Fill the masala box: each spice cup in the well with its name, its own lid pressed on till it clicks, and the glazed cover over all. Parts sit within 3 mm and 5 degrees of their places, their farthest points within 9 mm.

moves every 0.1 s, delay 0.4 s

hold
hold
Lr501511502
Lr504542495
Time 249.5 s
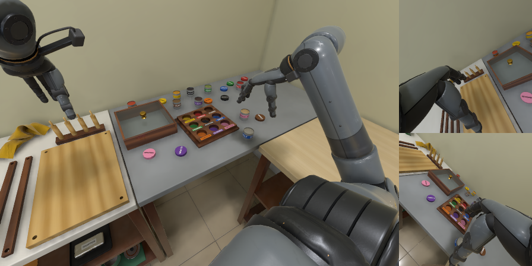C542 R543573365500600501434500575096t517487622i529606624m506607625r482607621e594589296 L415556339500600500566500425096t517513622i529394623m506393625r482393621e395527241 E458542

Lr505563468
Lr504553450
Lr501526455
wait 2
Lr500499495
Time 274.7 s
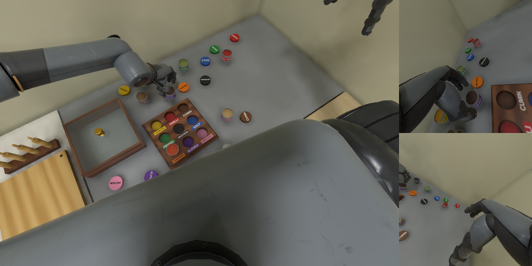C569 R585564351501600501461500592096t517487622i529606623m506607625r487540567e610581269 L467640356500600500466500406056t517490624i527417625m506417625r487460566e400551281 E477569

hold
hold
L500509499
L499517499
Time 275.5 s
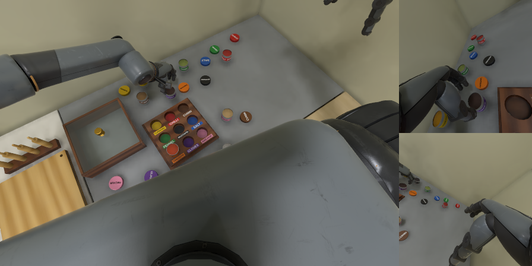C569 R585564351501600501461500592096t517487622i529606623m506607625r487540567e610581269 L467646359500600500468500405056t517490624i527417625m506417625r487460566e403555282 E477569

L500511499t500495500i500505500m500505500
L500507499t500496500i500505500m500505500
L499503500t500496500i500505500m500505500
Lt500496500i500501500m500505500
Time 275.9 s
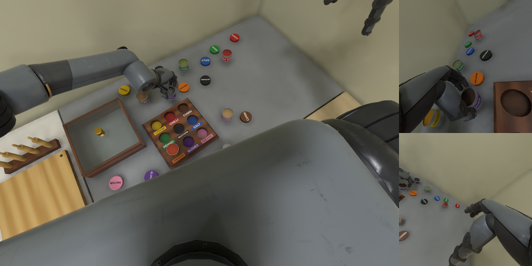C569 R585564351501600501461500592096t517487622i529606623m506607625r487540567e610581269 L467654359500600500468500405050t517487624i527421625m506420625r487460566e405560283 E477569

Lt500501500i500499500m500505500
Lt500497500i500502500m500501500
Lt501492499i500504500m500503499r500500498
L500498500t501487498i499507499m500504498r500500497
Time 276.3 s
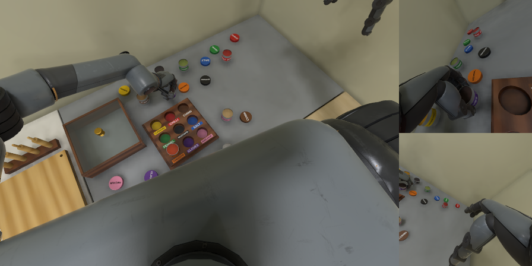C569 R585564351501600501461500592096t517487622i529606623m506607625r487540567e610581269 L467657359501600500468501405042t517484624i526425625m506426625r487460566e406561283 E477569

L500496500t501489498i500505499
L500488500t501492499i500504499m500503499r500500497
L501479498r500500497
L503468491500502500500
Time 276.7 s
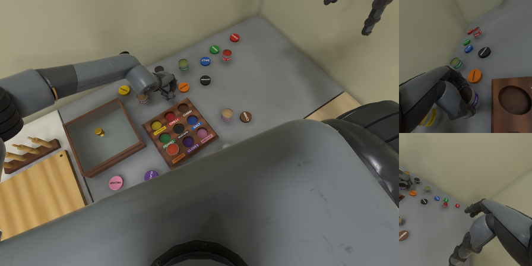C569 R585564351501600501461500592096t517487622i529606623m506607625r487540567e610581269 L467657359500600500468500405040t517483624i526425625m506427625r487460565e406561283 E477569

L507462482499503500500t500491499i500505499r500500497
L512466471499504500500t500490499m500504499
L516475459500505500500t500489498i500506499m500505499r500499497
L518487452500506500500t501489498
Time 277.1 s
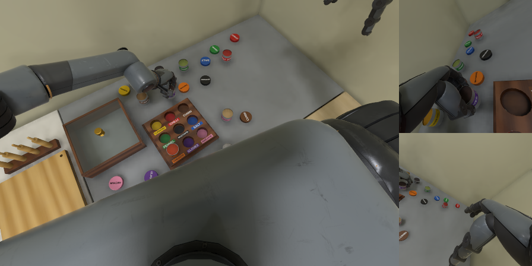C569 R585564351501600501461500592096t517487622i529606623m506607625r487540567e611581269 L467650358500600500468501405040t517482624i526425625m506427624r487460562e402555282 E477569

L518495450500506500500
L519500449499506500500r500499499
L519501450499506501500
L519501450499506501500
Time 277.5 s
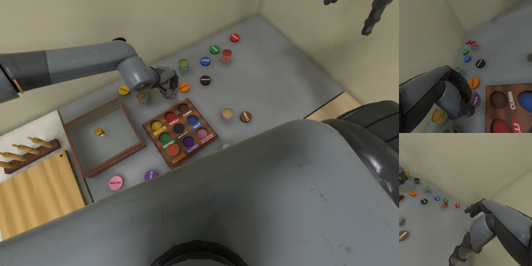C569 R585564351501600501461500592096t517487622i529606623m506607625r487540567e610581269 L472637344501600501462501408039t516482623i526425624m506427624r487459558e395548278 E477569

L518501452499505500500r500499499
L516503457500504500500
L514505464500503500500
L510507475499502500500
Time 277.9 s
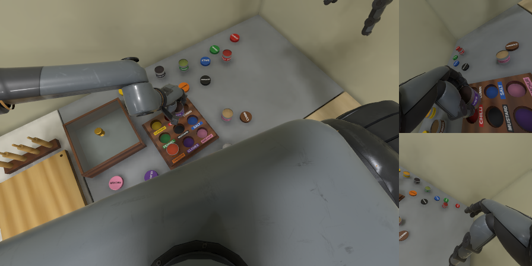C569 R585564351501600501461500592096t517487622i529606623m506607625r487540567e611581269 L480637322500600500453500412039t516482623i526425624m506427625r487458557e392549274 E477569

L505510485
L502510493
L501510498
L500508500
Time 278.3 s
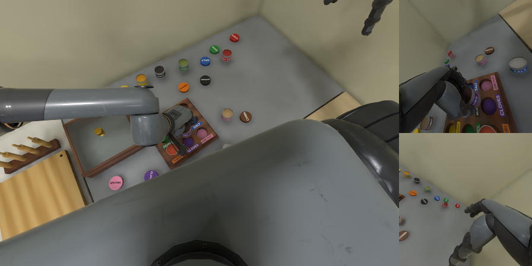C569 R585564351501600501461500592096t517487622i529606623m506607625r487540567e610581269 L487638304500600500449501414039t516482623i526425624m506427625r486457556e392554273 E477569

L500505500
L500503500
hold
hold
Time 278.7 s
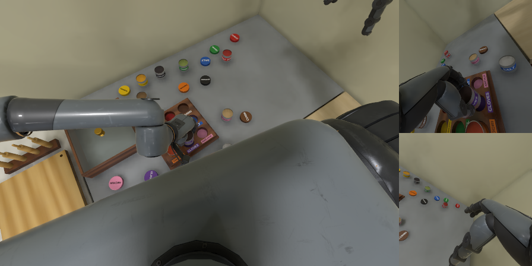C569 R585564351501600501461500592096t517487622i529606623m506607625r487540567e610581269 L488643302500600500448500414039t516482623i526425624m506427625r486457556e393558273 E477569

hold
L500505500501500500500
L500510500
L500511500
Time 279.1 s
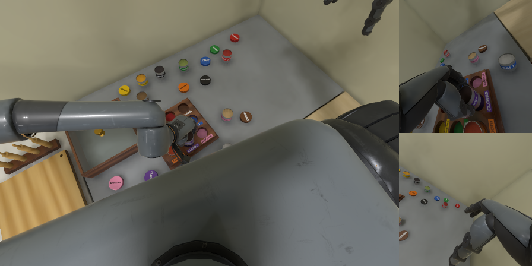C569 R585564351501600501461500592096t517487622i529606623m506607625r487540567e610581269 L488644302500600500448500414039t516482623i526425624m506427625r486457556e393558273 E477569

L500510500
L500509500
L499508500
L499509500
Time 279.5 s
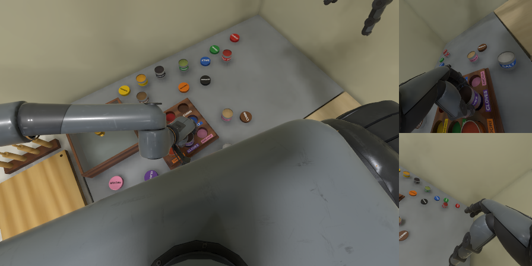C569 R585564351501600501461500592096t517487622i529606623m506607625r487540567e610581269 L488647302500600500448500414039t516482623i526425624m506427625r486457556e394561273 E477569

L500509500
L500508499
L500506499
L500503500
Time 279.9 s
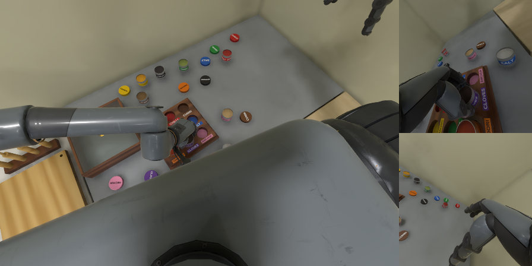C569 R585564351501600501461500592096t517487622i529606623m506607625r487540567e610581269 L488651302500600501448501414039t516482623i526425624m506427625r486457556e394563272 E477569

hold
hold
Lt502492499i500504500m500503499
L500501500t501497500i500501500m500501500
